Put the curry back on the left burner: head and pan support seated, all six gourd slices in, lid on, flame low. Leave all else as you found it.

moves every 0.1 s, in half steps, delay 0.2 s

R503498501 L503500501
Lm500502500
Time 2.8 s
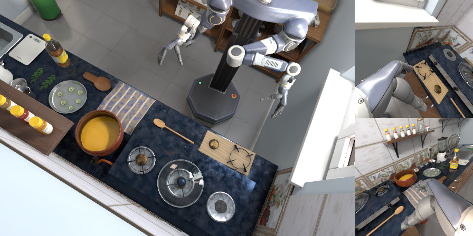C569 R516759433503564423401494492096t515488623i521606624m504606625r487607622l472604602e542799509 L651773376427561468441467573096t515512623i521394624m504394625r487393622l472396602e604748442

Li498500500m500519499r500511501l500502501
Li496500500m500544485r500542494l502524507
Li495500500m502554462r502563467l506554496
Lm502539457r503549448l507560468
Li498500500m502516470l505537455
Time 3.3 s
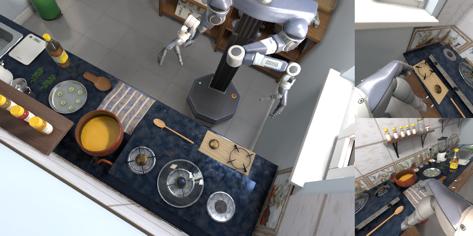C569 R516759433503564423401494492096t515488623i521606624m504606625r487607622l472604602e542799509 L651773376427561468441467573080t515512623i517394624m504440608r488439612l474425609e604749442

Ll501510466
Lm500501494
Lt500499500i500501500m500500496r500499495l500499494
L487508494499502496500t500491501i500509501
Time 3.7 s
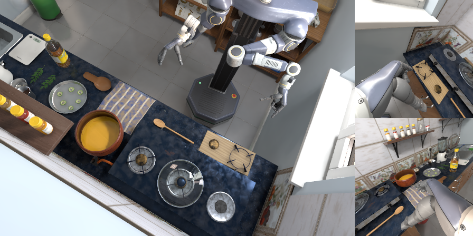C569 R516759433503564423401494492096t515488623i521606624m504606625r487607622l472604602e542799509 L651773376427561468440467573072t515512623i515395624m506456577r490460570l478462563e604748442

L462520481499506490500i500509501
L438534470499510484500t500492501i500508501
L420544461499512477500t500494500i500505500
L409550454498514475500t500492501i500508501m500500499
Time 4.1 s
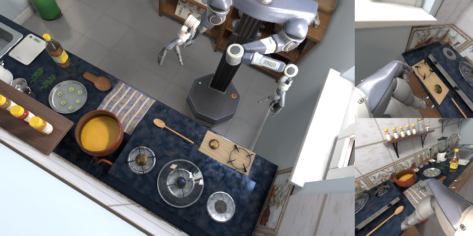C569 R516759433503564423401494492096t515488623i521606624m504606625r487607622l472604602e542799509 L643778372431566471442472576058t515503624i515404625m506456575r490459566l479461560e603752451

L404554451498514473500t500480501i500521501m500500497r500500497l501499498
L404554451498514473500t500499500i499500500m500501500r500501500l500499500e507524535
L404552451498514473500t500505499i500493499m500500501r500500501e506516517
L404552451498514473500l500500501e507516502
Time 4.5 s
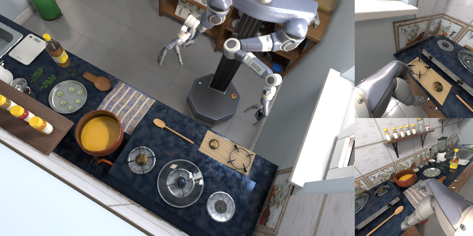C569 R515759433503564423401494492096t515488623i521606624m504606625r487607622l472604602e541799508 L625789363441577477445482582037t515490625i515419626m506456573r490459565l479461559e604759464

L404554451498514473500e506516487
L409558452498514473500e507518475
L411562453496516474500e510520465
L426572461498512480500e513524462
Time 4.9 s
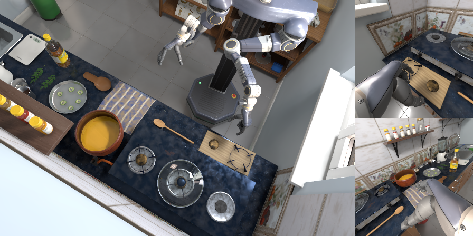C569 R515759433503564423400494492096t515488623i521606624m504606625r487607622l472604602e542799508 L604801352455588482453494588051t515498624i515408625m506456574r490460566l479461560e606763461

L449582472498506488500e517530467
L474576485e517530475
L494560494
L504538499500500500500
